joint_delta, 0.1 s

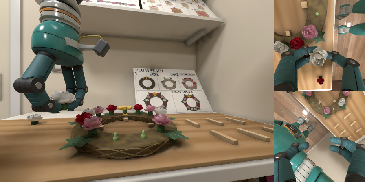R joints 158 74 -75 115 142 -106 129, 300 -143 1168, -1 0 -100, 70 -71 -1, 49, tips 0 -33 130, 12 32 131, -12 32 131. L joints 136 63 -90 123 -68 79 -102, 387 89 944, -1 1 -100, -99 15 1, 7, tips 0 15 130, 12 -10 131, -12 -9 131. Torso joints 384. Base. Head -9 0. Camera 184 -15 981, 99 -16 0, -16 -99 0

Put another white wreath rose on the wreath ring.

R500500500500500500500501t500500500i500500500m500501500 L510403509445504494513497t500498499i500501500m500501500 B500500500
